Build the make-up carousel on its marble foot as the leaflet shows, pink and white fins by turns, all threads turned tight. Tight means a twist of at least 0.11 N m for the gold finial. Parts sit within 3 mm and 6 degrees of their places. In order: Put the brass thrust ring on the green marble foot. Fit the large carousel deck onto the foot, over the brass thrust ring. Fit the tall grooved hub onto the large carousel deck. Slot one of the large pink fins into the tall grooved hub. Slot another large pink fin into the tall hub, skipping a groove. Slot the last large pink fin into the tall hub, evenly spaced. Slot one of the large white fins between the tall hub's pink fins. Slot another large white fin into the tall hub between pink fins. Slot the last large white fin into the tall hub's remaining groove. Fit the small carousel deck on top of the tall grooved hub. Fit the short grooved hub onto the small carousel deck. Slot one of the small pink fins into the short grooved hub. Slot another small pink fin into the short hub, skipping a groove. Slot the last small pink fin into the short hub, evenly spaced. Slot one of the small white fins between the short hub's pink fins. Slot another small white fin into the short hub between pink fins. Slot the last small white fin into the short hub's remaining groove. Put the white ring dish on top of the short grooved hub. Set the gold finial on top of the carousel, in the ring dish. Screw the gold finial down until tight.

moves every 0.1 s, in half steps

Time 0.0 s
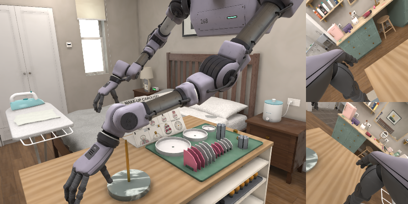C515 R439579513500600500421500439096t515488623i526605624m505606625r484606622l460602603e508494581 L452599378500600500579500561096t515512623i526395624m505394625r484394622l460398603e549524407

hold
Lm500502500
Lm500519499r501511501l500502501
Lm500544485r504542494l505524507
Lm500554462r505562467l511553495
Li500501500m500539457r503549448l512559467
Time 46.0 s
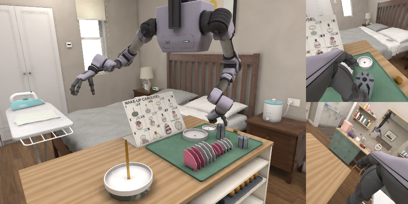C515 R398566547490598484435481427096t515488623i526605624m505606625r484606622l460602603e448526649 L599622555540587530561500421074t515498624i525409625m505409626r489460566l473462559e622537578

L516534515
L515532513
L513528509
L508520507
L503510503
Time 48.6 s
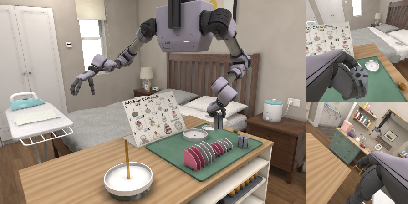C515 R398566547490598484435481427096t515488623i526605624m505606625r484606622l460602603e448526649 L593605545534587536573499432049t515485624i523422625m505421625r488459557l473461552e634534571

L431430406501456502500
L427434402503452501500
L426440400503450501500
L420442398501446502500
L423448399501444502500
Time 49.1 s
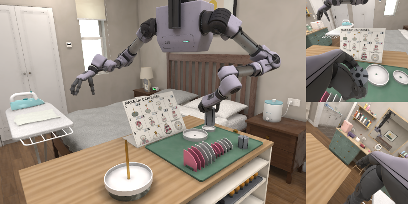C515 R398565547490598484435481427096t515488623i526605624m505606625r484606622l460602603e448526649 L573588520516587547595499469049t514485624i523422625m505421625r488458556l472461552e653529533

L423450394501442502500
L421456395501442502500
L421460395499442503500
L421462395499444503500
L420462392498444501500
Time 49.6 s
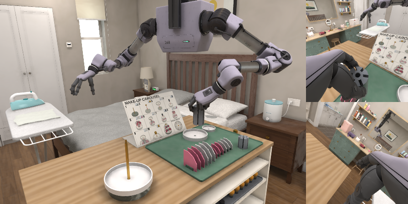C515 R398566547490598484435481427096t515488623i526605624m505606625r484606622l460602603e448526649 L552577493491586549598499518049t514485624i523422625m505421625r488458556l472461552e653526511

L417466391498446501500
L416470393498448501500
L418472392498452501500
L418474392498456501500
L419478394498462501500
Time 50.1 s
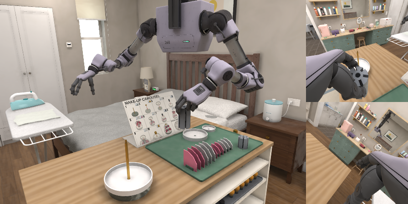C515 R398566547490598484435481427096t515488623i526605624m505606625r484606622l460602603e448526649 L530570466472587541582500557049t514485624i523422625m505421625r488458556l472461552e624552513

L421484400500468500500
L435490420500480500500
L454494442
L478498471
L492500488
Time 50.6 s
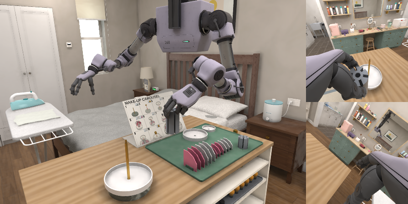C515 R398565547490598484435481427096t515488623i526605624m505606625r484606622l460602603e448526649 L518568451467586538575500566049t514485624i523422625m505421625r488458556l472461552e598559507

hold
hold
hold
hold
B503500495
B510498482
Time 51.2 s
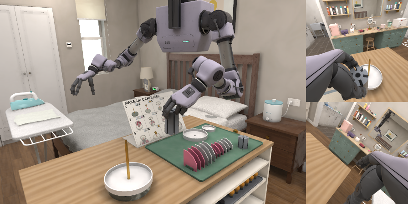C515 R398566548490598484434481427096t515488623i526605624m505606625r484606622l460602603e448526649 L516568450467587538576500565049t514485624i523422625m505421625r488458556l472461552e597559507

B520496464
B530494448
B535493439
B536493437
B532494444
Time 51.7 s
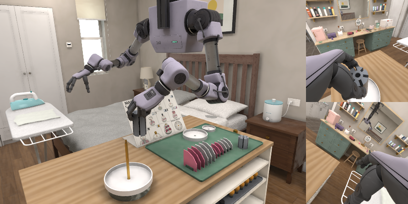C515 R384565564487598486423481440096t515488623i526605624m505606625r484606622l460602603e452526657 L484568448474587543586500551049t514485624i523422625m505421625r488458556l472461552e573559490

B525496457
B514498476
hold
hold
hold
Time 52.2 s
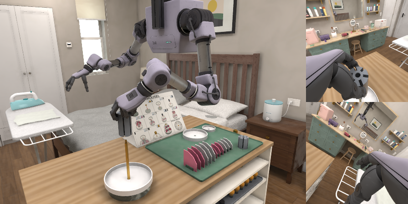C515 R379566573486598487418481446096t515488623i526605624m505606625r484606622l460602603e455526659 L469568449478587545590500544049t514485624i523422625m505421625r488458556l472461552e561559483

hold
hold
hold
L499514498t503482497r500499499l500499499
L496530495497500499500
L497534497
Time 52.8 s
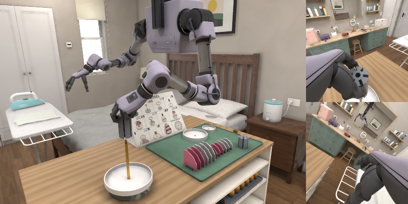C515 R379566573486598487418481446096t515488623i526605624m505606625r484606622l460602603e455526659 L469571449478587545590500544049t515485624i523422625m505421625r488457556l472460551e561560484

L497528499
L499526498
L499524498
L500520500
L500518500
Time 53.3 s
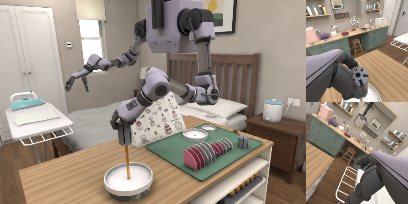C515 R379566573486598487418481446096t515488623i526605624m505606625r484606622l460602603e455526659 L468578448479587544590500544049t516485624i523422625m505421625r488457555l472460551e560560487

L500512500
hold
hold
Lt500482497m500509499
L500502500
L500522500
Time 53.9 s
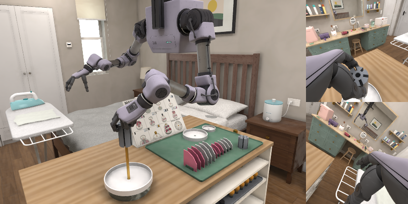C515 R379566573486598487418481446096t515488623i526605624m505606625r484606622l460602603e455526659 L468580448479587544590500544049t515485624i523422625m505421626r488457555l472460551e560560488

L500546500
L500568500
L500580500498502501500
L500584500
L500584500
